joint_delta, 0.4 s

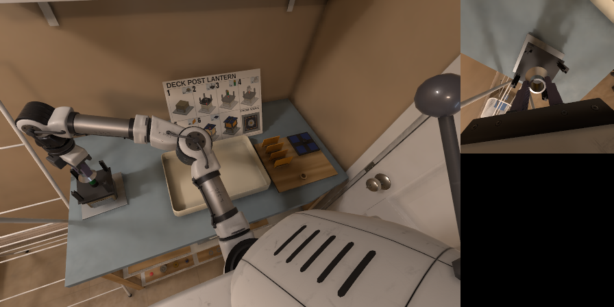R joints -2 112 -86 72 -70 100 -59, 691 378 172, 0 0 -100, -71 -70 0, 31. Torso joints 563. Base. Camera 206 117 789, 54 -27 -80, -34 -93 9

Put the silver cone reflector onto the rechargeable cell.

R504496499510498495504470 B500500500
